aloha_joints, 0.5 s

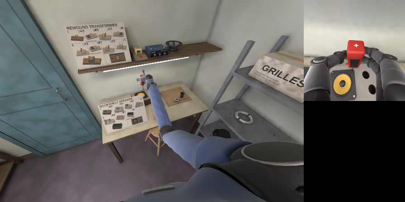R joints 35 1 5 73 -5 -49 89, 1154 -286 1076, 85 0 -53, 1 -100 1, 35, tips 0 -28 175, 15 30 178, -15 30 178. Torso joints 935. Base. Head -20 44. Camera 135 -32 1753, 67 -24 -70, -34 -94 0
[0.608, 0.019, 0.086, 1.269, -0.083, -0.859, 1.546, 0.23, 0.000, -0.028, 0.175, 0.015, 0.030, 0.178, -0.015, 0.030, 0.178, 0.935, 0.000, 0.000, 0.000, -0.346, 0.776]

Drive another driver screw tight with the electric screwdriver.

[0.608, 0.019, 0.087, 1.247, -0.082, -0.844, 1.544, 0.13, 0.000, 0.005, 0.161, 0.015, 0.001, 0.167, -0.015, 0.000, 0.167, 0.934, 0.000, 0.000, 0.000, -0.346, 0.776]
